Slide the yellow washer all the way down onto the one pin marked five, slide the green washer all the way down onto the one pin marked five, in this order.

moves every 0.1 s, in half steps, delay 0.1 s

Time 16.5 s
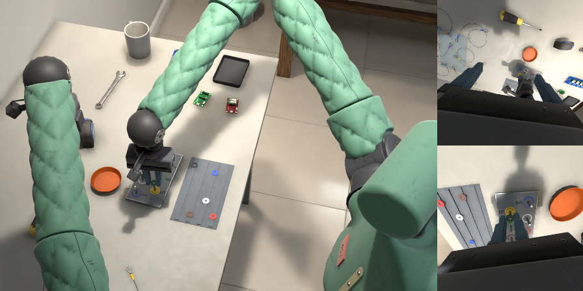C551 R461801459500600500401500512017e538702549 L421742440500600500512500599110e462705321

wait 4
R501500497
R501502497
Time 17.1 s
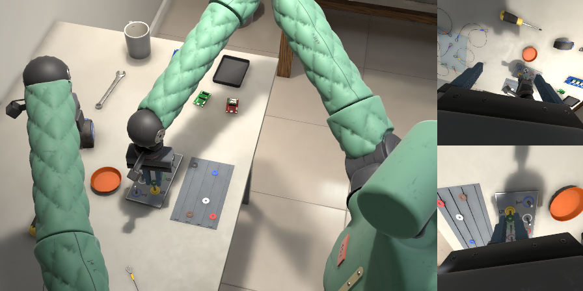C551 R461801459500600500401500512017e538702549 L421742440500600500512500599110e462705321

R503504496502500499500
hold
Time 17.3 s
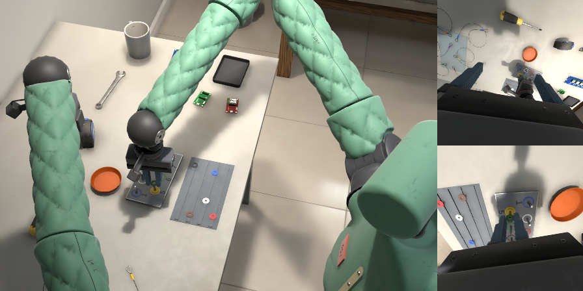C551 R461801459500600500401500512017e538702549 L421742440500600500512500599110e462705321

R502502499
R502502499 L504496498
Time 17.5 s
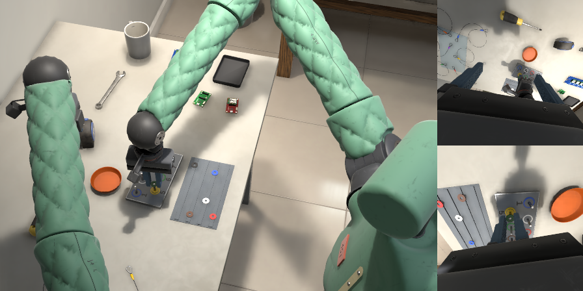C551 R461802459500600501401500512017e537702549 L421742440500600500512500599110e462705321

R502502499
R501502497
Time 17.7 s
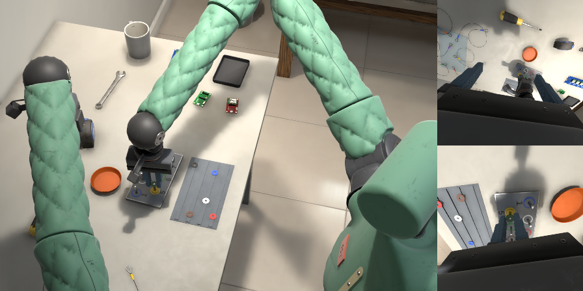C551 R461802459500600501401500512017e537702549 L421742440500600500512500599110e462705321

R501504497
R503506496
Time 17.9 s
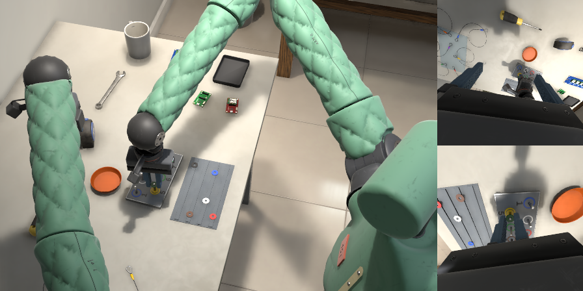C551 R461803459500600500401500512017e537702549 L422742440500600500512500599110e462705321

R504506498
R502506499
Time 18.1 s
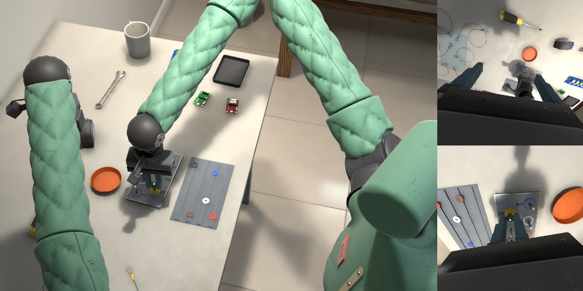C551 R461804459500600501401500512017e537703548 L421742440500600500512500599110e462705321

R501506497
R501506497
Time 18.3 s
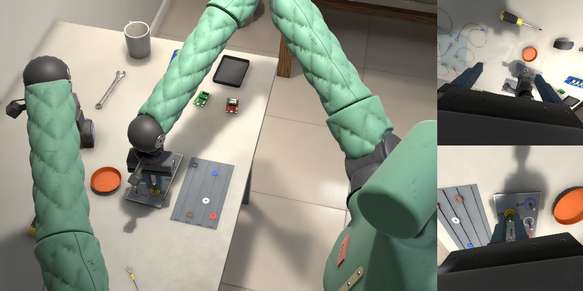C551 R461805459500600500401500512017e536703549 L421742440500600500512500599110e462705321

R502506499
R502506499
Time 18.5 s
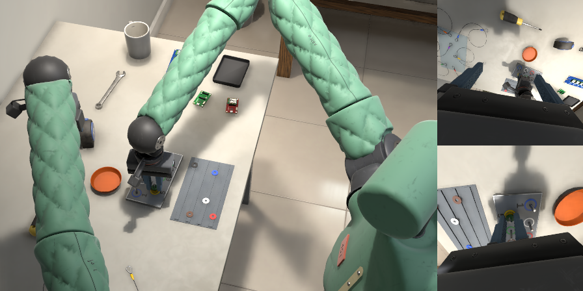C551 R461806459500600501401500512017e536703548 L421742440500600500512500599110e462705321

R501506497
R501506497
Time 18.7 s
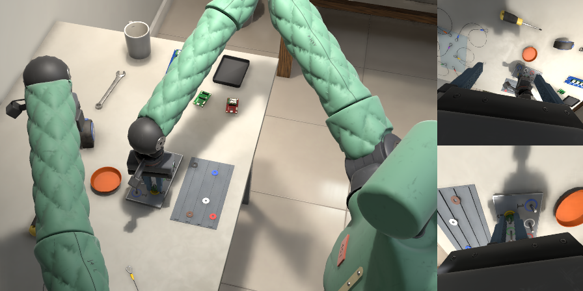C551 R461807459500600501401500512017e536704548 L421742440500600500512500599110e462705321

R501504497
hold
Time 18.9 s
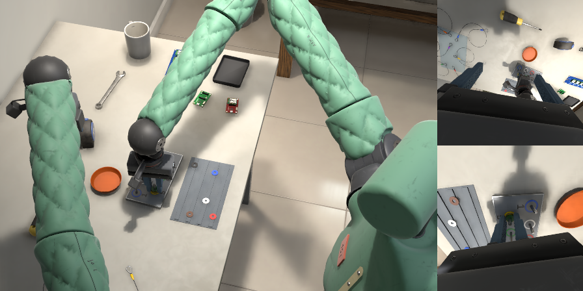C551 R461808459500600501401500512017e535704548 L422742440500600500512500599110e462705321

R504498498
hold
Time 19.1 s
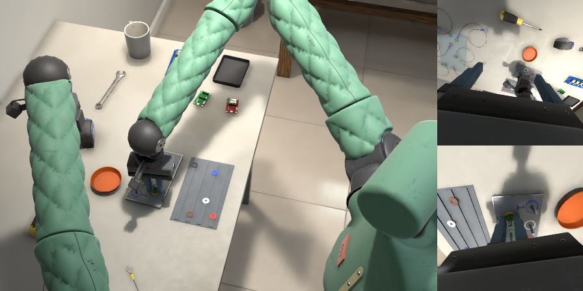C551 R461809459500600501401500512017e535704548 L421742440500600500512500599110e462705321

hold
R501498497500500500510
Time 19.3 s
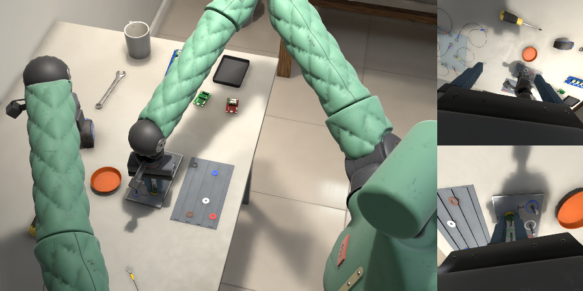C551 R461809459500600500401500512017e535704548 L421742440500600500512500599110e462705321

hold
hold
R502496499
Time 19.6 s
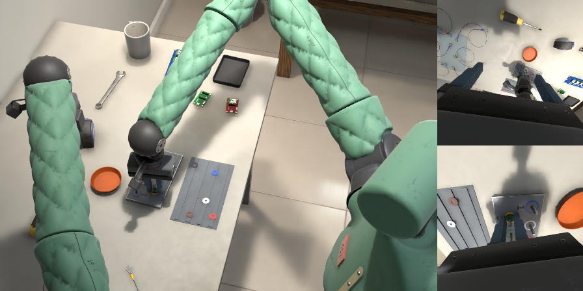C551 R461809459500600500401500512023e535704548 L421742440500600500512500599110e462705321

hold
hold
hold
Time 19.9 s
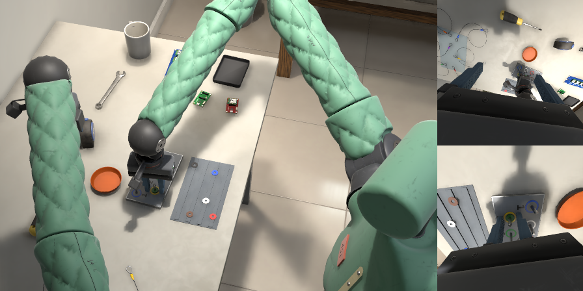C551 R461809459500600500401500512027e535704548 L421742440500600500512500599110e462705321

R501484497
R501466497
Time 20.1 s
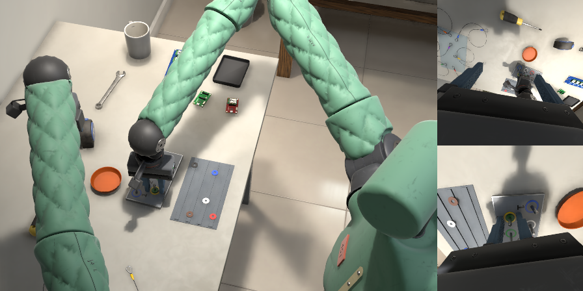C551 R461809459500600500401500512027e535704548 L421742440500600500512500599110e462705321

R503442496e510492502
R504424498500500500540e517488503
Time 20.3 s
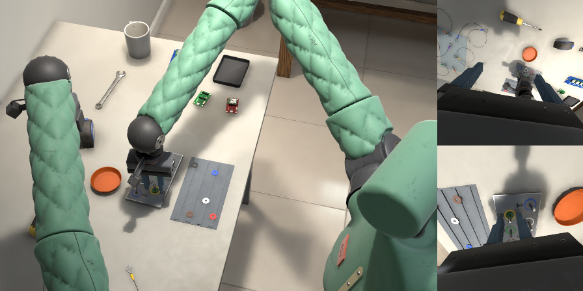C551 R461804459500600500401500512027e536703548 L421742440500600500512500599110e462705321

R502414499500500500540e518482500
R501418497500500500540e514482497
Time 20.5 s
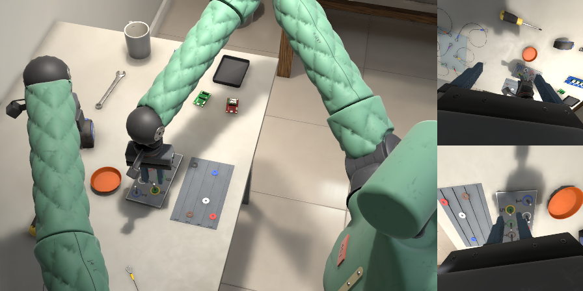C551 R461795459500600500401500512029e539701549 L422742440500600500512500599110e462705321

R501438497500500500540
R501460497500500500540
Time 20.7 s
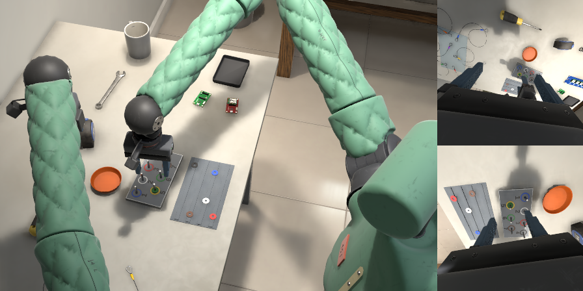C551 R461787459500600500401500512067e542698549 L422742440500600500512500599110e462705321

R502480499500500500540
R502492499500500500539
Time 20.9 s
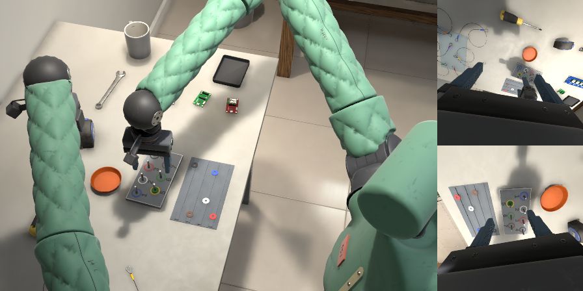C551 R461784459500600500401500512082e543697549 L421742440500600500512500599110e462705321

hold
hold
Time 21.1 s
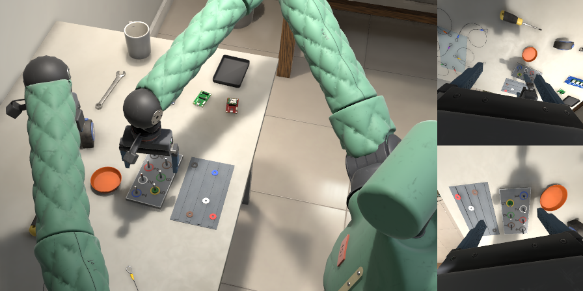C551 R461784459500600500401500512110e544697549 L421742440500600500512500599110e462705321

hold
hold
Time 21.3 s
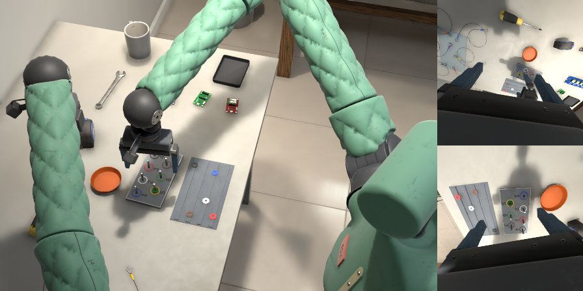C551 R461784459500600500401500512110e544697549 L421742440500600500512500599110e462705321

hold
hold
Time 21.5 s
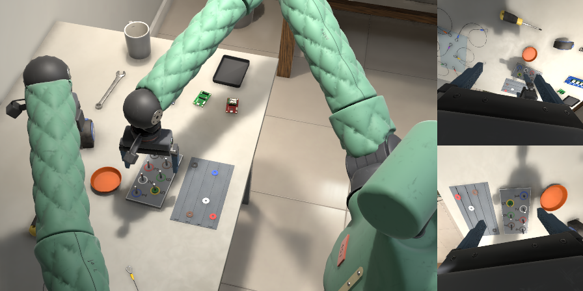C551 R461784459500600500401500512110e544697549 L422742440500600500512500599110e462705321

hold
hold
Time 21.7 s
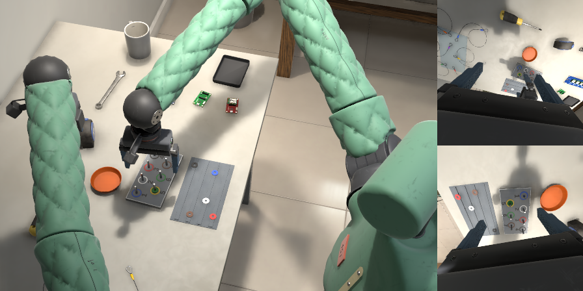C551 R461784459500600500401500512110e544697549 L421742440500600500512500599110e462705321

hold
hold
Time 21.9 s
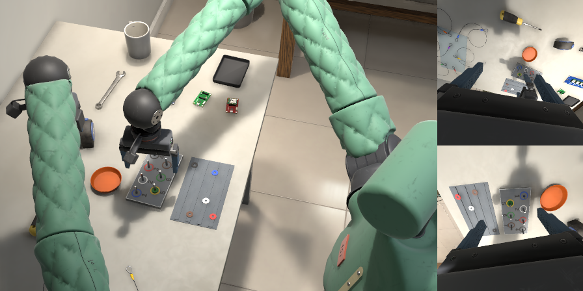C551 R461784459500600500401500512110e544697549 L421742440500600500512500599110e462705321

done
